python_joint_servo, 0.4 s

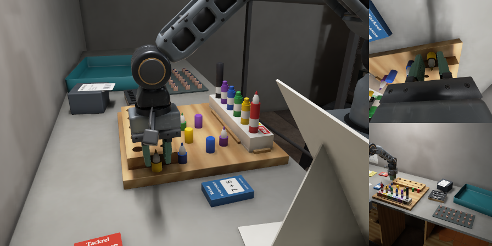R joints -1 45 85 0 50 -93, 586 9 65, 0 0 -100, 100 7 0, 30. Torso joints 464. Base. Camera 610 550 386, -14 -90 -42, -99 16 -2
arm.servo_j([-0.017, 0.787, 1.490, 0.001, 0.867, -1.621])
arm.gripper.move(0.030)
torso.move(0.464)
base.move(0.000, 0.000, 0.000)

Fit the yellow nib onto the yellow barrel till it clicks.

arm.servo_j([-0.017, 0.796, 1.491, 0.001, 0.855, -1.621])
arm.gripper.move(0.000)
